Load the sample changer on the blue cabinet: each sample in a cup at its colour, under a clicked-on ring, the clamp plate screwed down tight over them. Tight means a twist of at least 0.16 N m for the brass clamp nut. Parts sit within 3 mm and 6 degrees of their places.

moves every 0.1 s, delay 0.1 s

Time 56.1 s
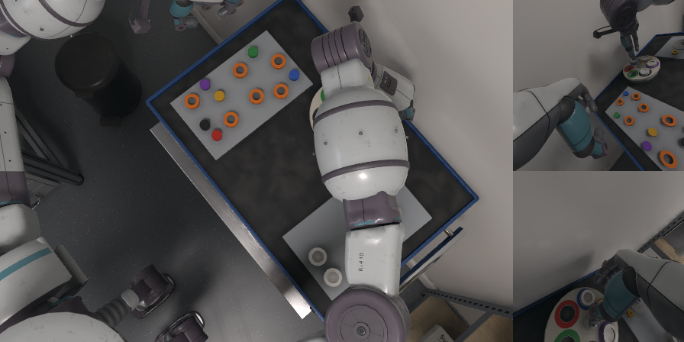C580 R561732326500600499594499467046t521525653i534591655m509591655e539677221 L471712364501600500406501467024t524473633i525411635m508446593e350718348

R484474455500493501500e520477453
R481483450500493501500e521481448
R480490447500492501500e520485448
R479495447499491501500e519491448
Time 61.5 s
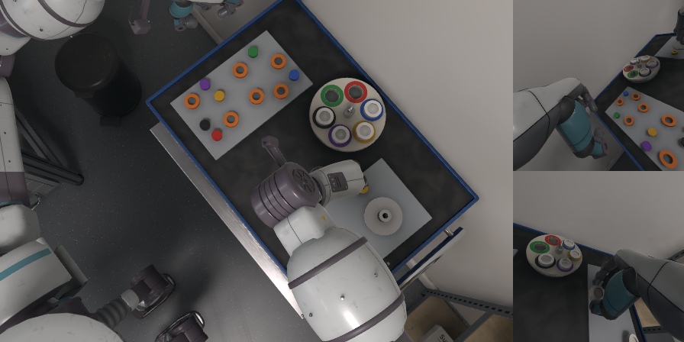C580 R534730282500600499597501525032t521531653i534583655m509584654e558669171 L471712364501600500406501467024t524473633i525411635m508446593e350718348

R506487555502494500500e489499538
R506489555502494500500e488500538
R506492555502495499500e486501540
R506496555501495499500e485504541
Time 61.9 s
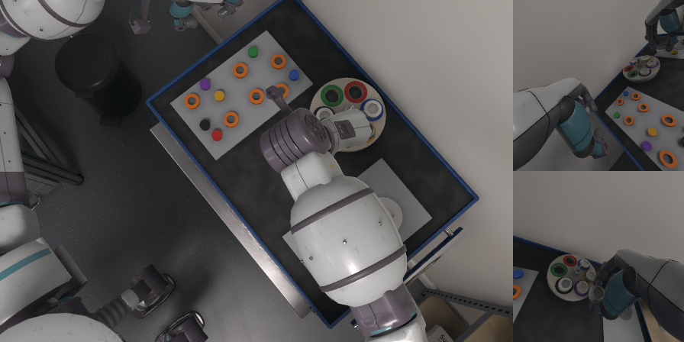C580 R536725304499600499595501532032t521531653i534583655m509584654e553668188 L471712364501600500406501467024t524473633i525411635m508446593e350718348

R506501556501495499500e485508540
R506509552502495499500e486511538
R505519546502496499500
R504526534502497499500
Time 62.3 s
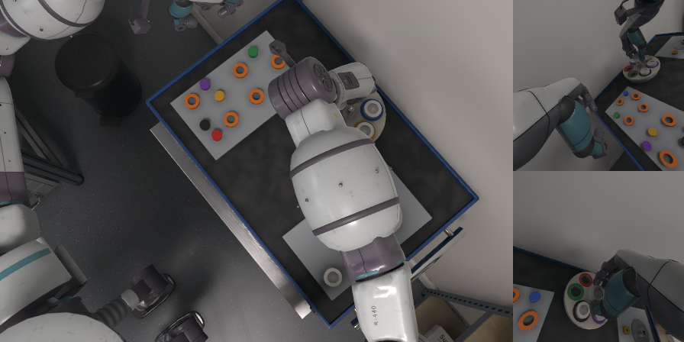C580 R539726329500600499592501539032t521531653i534583655m509584654e547671205 L471712364501600500406501467024t524473633i525411635m508446593e350718348

R503528521501497500500
R502524509
R501518503
R500510500e501502500
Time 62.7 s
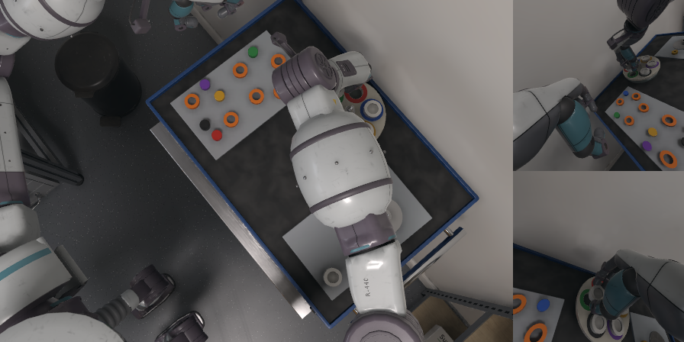C580 R539736337500600499591501542032t521531653i534583655m509584654e545678213 L471712364501600500406501467024t524473633i525411635m508446593e350718348

R500506500501500499500
R500503500
R500503500
hold
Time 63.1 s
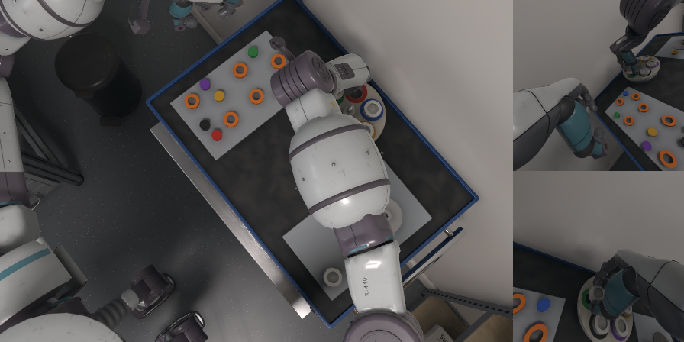C580 R540739337501600500591499542032t521531653i534583655m509584654e545678213 L471712364501600500406501467024t524473633i525411635m508446593e350718348

hold
hold
hold
R499503499505500503500
R499506497509500505500
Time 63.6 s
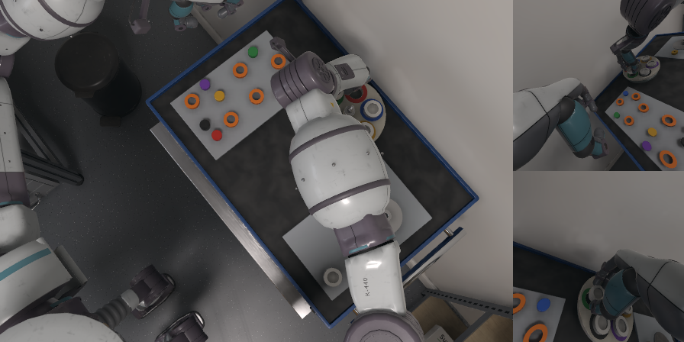C580 R540739337501600500591499542032t521531653i534583655m509584654e545679213 L471712364501600500406501467024t524473633i525411635m508446593e350718348

R502508496510500505500
R502508497508500503500
R501507498505500502500t501512498m500496499
R499505500
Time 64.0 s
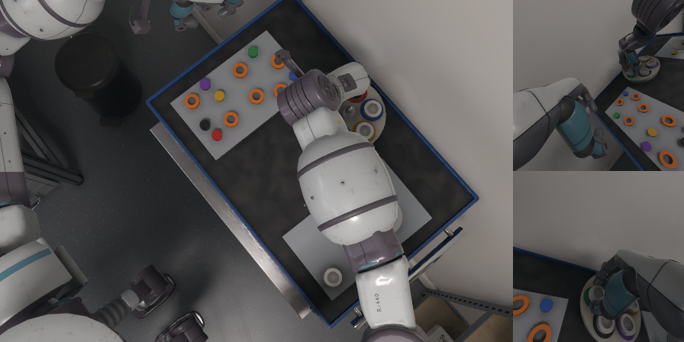C580 R539741337495599511591500542032t521531653i534583655m509584654e551683207 L471712364501600500406501467024t524473633i525411635m508446593e350718348

R500502499
R501501499499500500500
R501500499497500499500
R500500501494500498500
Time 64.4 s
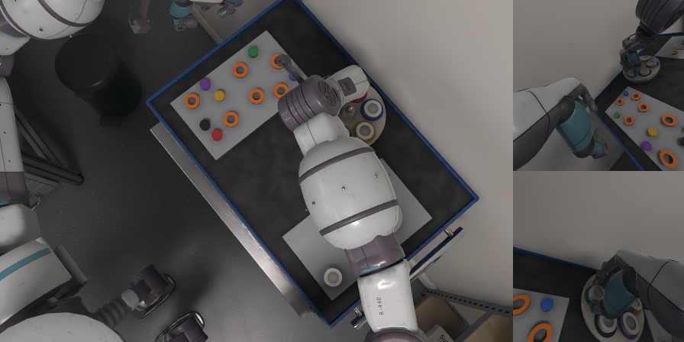C580 R539743336494599514591499542032t521532653i534584655m509585654e552684206 L471712364501600500406501467024t524473633i525411635m508446593e350718348

R498500503492500496500e488490515
R497501505491500495500
R498503503493500496500
R499504502
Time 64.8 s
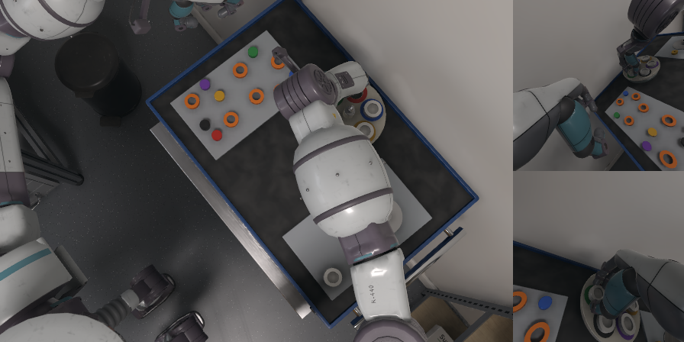C580 R539743337499600504591500542032t521532653i534584655m509585655e548681211 L471712364501600500406501467024t524473633i525411635m508446593e350718348

R501504500
hold
hold
hold
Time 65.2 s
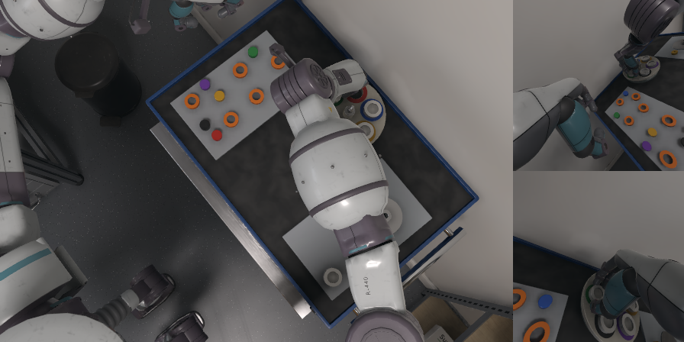C580 R539745337500600501591500542032t521532653i534584655m509585655e547682213 L471712364501600500406501467024t524473633i525411635m508446593e350718348

R500501500500499500500t501508498i499495499m500496499
R500501500500498500500t501503500i500498500m500499500
Rt500499500i500501500m500501500
R500500500500499500500
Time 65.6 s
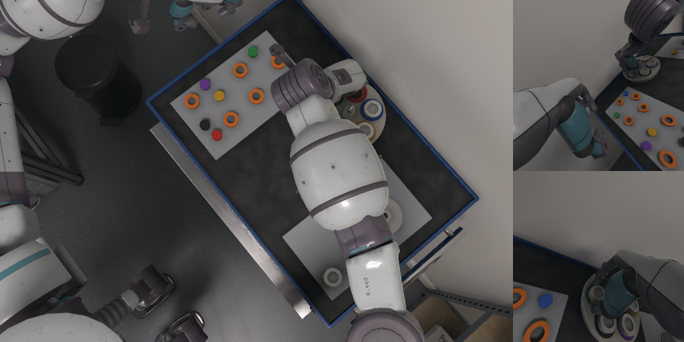C580 R539745337500600501590500544032t521532653i534584655m509585655e547682213 L471712364501600500406501467024t524473633i525411635m508446593e350718348

R500499500t500499500i500501500m500501500
R500497500t500499500i500501500m500501500
R500492500t500497500i500503500m500503500
R500486499t500493500i500506500m500506500
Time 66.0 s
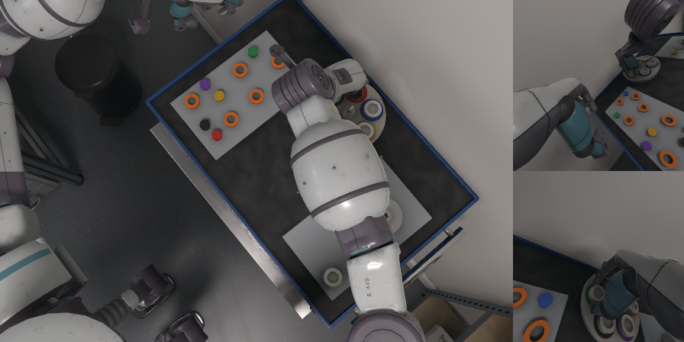C580 R539744337500600501590500545036t521530653i534586655m509587655e547682212 L471712364501600500406501467024t524473633i525411635m508446593e350718348

R500476496500498500500t500495500m500504500e499486493
R500469491500496500500e501482487
R500467479500494500500
R500472465500492500500
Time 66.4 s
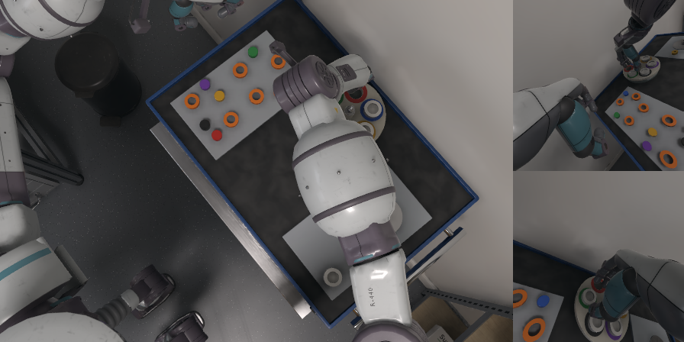C580 R539734335500600501588500548046t521525653i534592655m509591655e547677210 L471712364501600500406501467024t524473633i525411635m508446593e350718348

R501481454500490500500
R500489448500489501500e521495447
R500497446499489501500e521499442
R499501445499488501500e520504440
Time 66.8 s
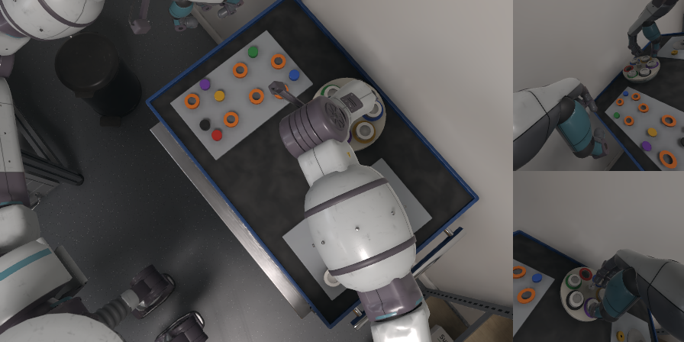C580 R539726316501600501580499560047t521525653i534592655m509591655e554673191 L471712364501600500405501467024t524473633i525411635m508446593e350718348

R499505445499487501500e518509441
R500507445499487501500e516513440
R500509445499487501500e513515440
R500511446499487501500e510516438
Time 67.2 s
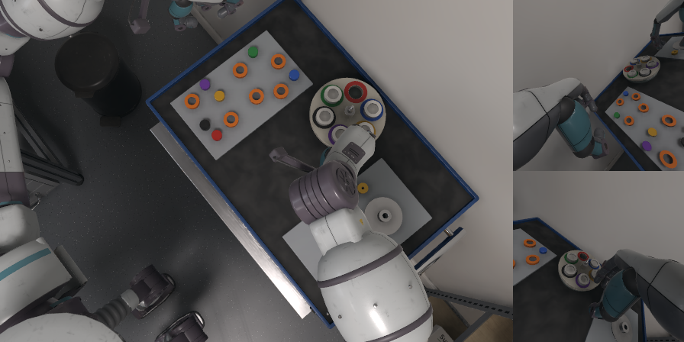C580 R539728293501600501568499573047t521525653i534592655m509591655e562676167 L471712364501600500406501467024t524473633i525411635m508446593e350718348

R499511446499487501500e506516439
R499511446499487501500e503518438
R500511446499487501500e500520437
R500512446499487501500e496521438
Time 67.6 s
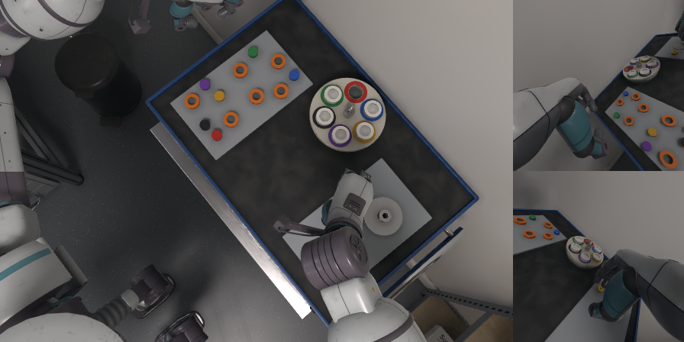C580 R539732271501600501553499585047t521525653i534592655m509591655e565683141 L471712364501600500406501467024t524473633i525411635m508446593e350718348

R500513446499488501500e492521439
R499513447499489501500e489522440
R499513450499490501500e487523443
R500514455499491501500e485521449
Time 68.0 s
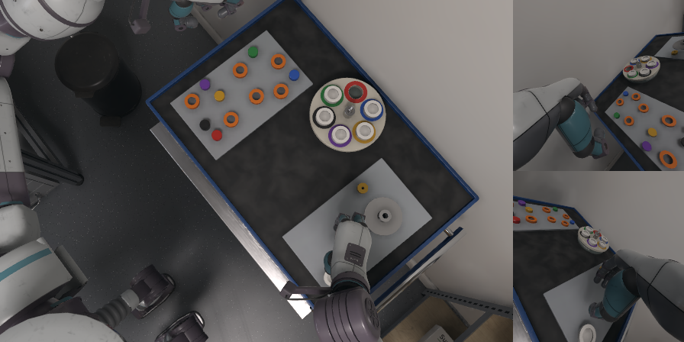C580 R539737249501600501538499592047t521525653i534592655m509591655e562691116 L471712364501600500406501467024t524473633i525411635m508446593e350719348

R500514463499493501500e485516458
R500514472499495501500
R500510483
R500509491
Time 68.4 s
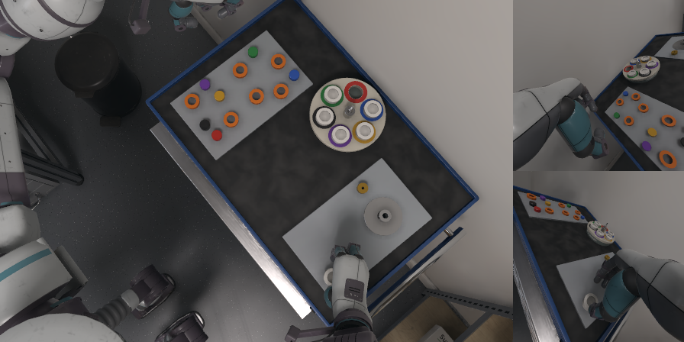C580 R539743235500600501530499595047t521525653i534592655m509591655e556699098 L471712364501600500406501467024t524473633i525411635m508446593e350719348

R500506497
R500504500
R500502500
R500501500
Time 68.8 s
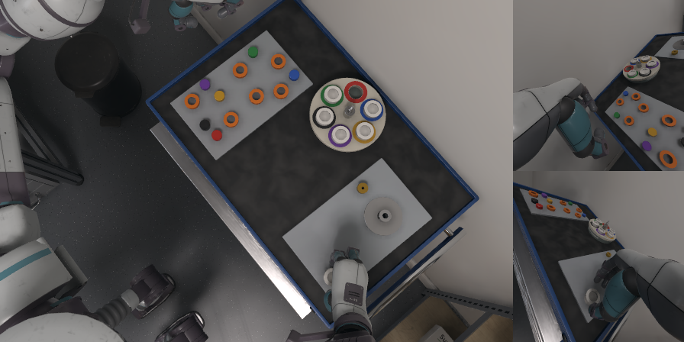C580 R539744233500600500530500595047t521525653i534592655m509591655e555701095 L471712364501600500406501467024t524473633i525411635m508446593e350719348

hold
hold
R500505500
R500509501
R500513501
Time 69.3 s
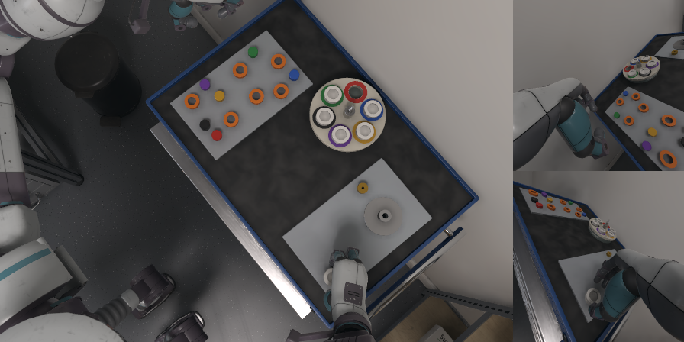C580 R539746233500600500530500595047t521525653i534592655m509591655e555701095 L471712364501600500406501467024t524473633i525411635m508446593e351719348

R500513500500499500500
R500511500
R500506500
R500502500
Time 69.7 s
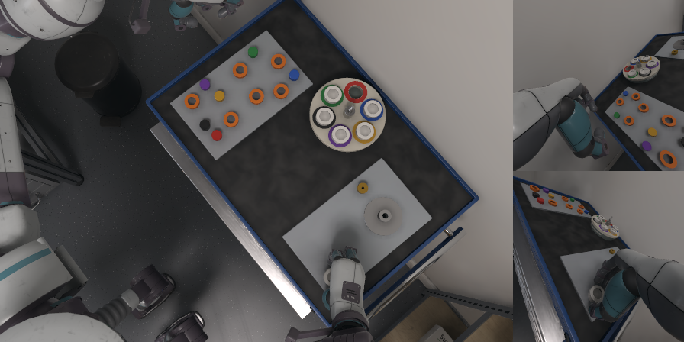C580 R539751234500600500529500596047t521525653i534592655m509591655e555703095 L471712364501600500406501467024t524473633i525411635m508446593e351719348

hold
hold
Rt500506500i500495500m500496500
Rt500507500i500493500m500494500
Ri500493500m500494500
